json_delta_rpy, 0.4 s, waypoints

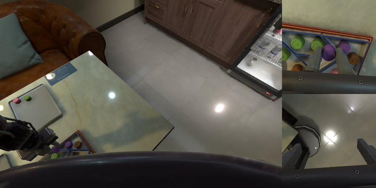R 457 -437 485, 1 0 -100, 0 -100 0, 110. L 232 369 83, 1 0 -100, 73 -68 0, 28. Base. Camera 122 -1 695, 52 -1 -86, -2 -100 0

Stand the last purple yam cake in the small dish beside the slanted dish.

{"right": {"position": {"x": 0.0, "y": 0.1, "z": 0.0}}, "left": {"position": {"x": 0.1, "y": 0.0, "z": 0.1}}, "base": {"forward": -11.4, "left": -9.4, "turn_left": 1.0}}
